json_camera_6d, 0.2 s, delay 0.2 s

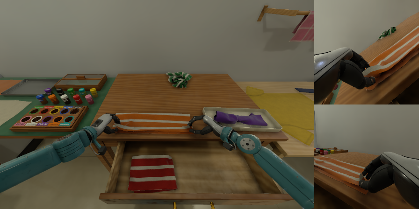R 166 112 563, -73 36 58, -12 -91 40, 13, tips 16 34 123, 21 61 125, 4 62 125. L -201 106 571, 24 36 90, -12 93 -34, 20, tips 15 -29 124, 21 -64 125, 4 -65 125. Base. Head 0 42. Camera 1309, 0 -74 -67
{"right": {"position": [0.166, 0.112, 0.563], "rotation": [-0.673, -0.223, -0.705, -0.123, -0.907, 0.404], "gripper": 0.013, "thumb": [0.016, 0.034, 0.123], "index": [0.021, 0.061, 0.125], "middle": [0.004, 0.062, 0.125]}, "left": {"position": [-0.201, 0.106, 0.571], "rotation": [0.964, 0.032, -0.265, -0.124, 0.933, -0.337], "gripper": 0.020, "thumb": [0.015, -0.029, 0.124], "index": [0.021, -0.064, 0.125], "middle": [0.004, -0.065, 0.125]}, "base": [0.000, 0.000, 0.000], "head": [0.001, 0.734]}

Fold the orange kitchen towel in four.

{"right": {"position": [0.179, 0.104, 0.551], "rotation": [-0.677, -0.223, -0.701, -0.139, -0.897, 0.420], "gripper": 0.020, "thumb": [0.015, 0.029, 0.124], "index": [0.021, 0.064, 0.125], "middle": [0.004, 0.064, 0.125]}, "left": {"position": [-0.205, 0.099, 0.554], "rotation": [0.960, 0.038, -0.278, -0.139, 0.926, -0.352], "gripper": 0.020, "thumb": [0.015, -0.029, 0.124], "index": [0.021, -0.064, 0.125], "middle": [0.004, -0.065, 0.125]}, "base": [0.000, 0.000, 0.000], "head": [0.001, 0.735]}
